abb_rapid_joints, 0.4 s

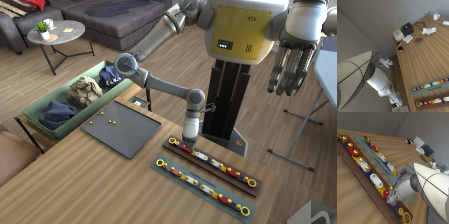R joints 52 43 -96 124 8 -79 101, 489 -71 70, 0 0 -100, 99 14 0, 2, tips 18 39 122, 18 66 124, 7 49 67, -11 46 60. L joints 100 63 -58 123 83 -96 81, 581 129 582, 0 0 -100, -100 0 0, 104, tips 9 10 133, 25 -112 135, 6 -113 135, -11 -113 131. Torso joints 775. Base. Camera 1056 45 863, -66 -27 -71, -37 93 -1
T_ROB_R: MoveAbsJ [51.9,42.7,-96.2,124.3,8.0,-79.2,101.2], vmax, fine, tool0;
T_ROB_R: g_MoveTo 2.5;
T_ROB_R: Set_thumb [17.8,38.9,121.9];
T_ROB_R: Set_index [18.3,66.3,123.6];
T_ROB_R: Set_middle [7.0,49.0,67.5];
T_ROB_R: Set_ring [-10.8,46.4,60.0];
T_ROB_L: MoveAbsJ [99.9,62.7,-58.1,122.9,83.3,-96.4,81.5], vmax, fine, tool0;
T_ROB_L: g_MoveTo 103.7;
T_ROB_L: Set_thumb [8.8,10.0,133.1];
T_ROB_L: Set_index [24.9,-112.4,134.9];
T_ROB_L: Set_middle [6.5,-112.6,135.3];
T_ROB_L: Set_ring [-11.3,-113.2,131.3];
Set_torso [774.9];
Set_base [0.0,0.0,0.0];

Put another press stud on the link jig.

T_ROB_R: MoveAbsJ [54.1,33.3,-95.2,118.2,11.1,-82.1,101.8], vmax, fine, tool0;
T_ROB_R: g_MoveTo 0.2;
T_ROB_R: Set_thumb [17.7,44.7,120.3];
T_ROB_R: Set_index [20.0,59.7,120.5];
T_ROB_R: Set_middle [7.0,48.2,68.0];
T_ROB_R: Set_ring [-10.8,46.5,59.9];
T_ROB_L: MoveAbsJ [100.0,62.7,-58.1,122.8,83.4,-96.4,81.5], vmax, fine, tool0;
Set_torso [774.0];
